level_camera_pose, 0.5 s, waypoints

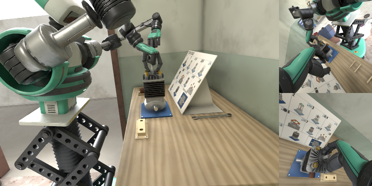R 51 134 778, 0 100 0, 95 0 -30, 22, tips 13 28 123, 24 67 125, 6 65 124, -9 42 56, -22 42 51. L 77 65 1024, 0 100 -1, 34 1 94, 20, tips 15 -30 124, 24 -65 126, 7 -64 125, -10 -40 66, -21 -39 59. Base. Camera 347, -3 30 95, 100 9 0
R513534445500600500595500470022t500500500i500500500m500500500r500500500l500500500 L519516506500600499534501594020t500500500i500500500m500500500r500500500l500500500 B500500500

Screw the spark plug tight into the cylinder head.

R513534444500600501570500571026t501499501i499501500m500503501r499499508l501497506 Lt500500501i501500500l500500499
